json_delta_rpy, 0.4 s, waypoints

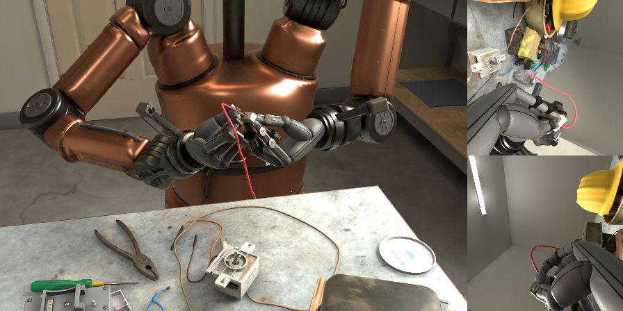R 532 -87 242, 10 68 72, 100 -8 -6, 0, tips 16 32 90, 16 42 91, 6 38 53, -8 37 46. L 531 -69 223, 5 -78 62, -51 52 69, 0, tips 13 -35 104, 20 -43 105, 5 -43 104, -8 -36 47. Camera 1094 -199 519, -85 15 -51, 18 98 0

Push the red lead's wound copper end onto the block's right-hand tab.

{"right": {"position": {"x": 0.1, "y": 8.0, "z": -7.7}, "rotation": {"roll": -0.5, "pitch": 0.5, "yaw": 0.4}, "thumb": {"thumb_x": -0.6, "thumb_y": 10.5, "thumb_z": -6.0}, "index": {"index_x": 1.4, "index_y": -8.1, "index_z": -5.3}, "middle": {"middle_x": 0.0, "middle_y": 0.0, "middle_z": 0.8}, "ring": {"ring_x": 0.0, "ring_y": 0.0, "ring_z": -0.1}}, "left": {"position": {"x": 0.6, "y": -4.1, "z": 4.8}, "rotation": {"roll": 1.6, "pitch": -3.8, "yaw": -3.6}, "thumb": {"thumb_x": 0.8, "thumb_y": -8.9, "thumb_z": -2.9}, "index": {"index_x": -1.7, "index_y": 5.5, "index_z": -2.1}, "middle": {"middle_x": -0.2, "middle_y": 4.5, "middle_z": -1.3}, "ring": {"ring_x": 0.0, "ring_y": 0.0, "ring_z": -0.1}}}
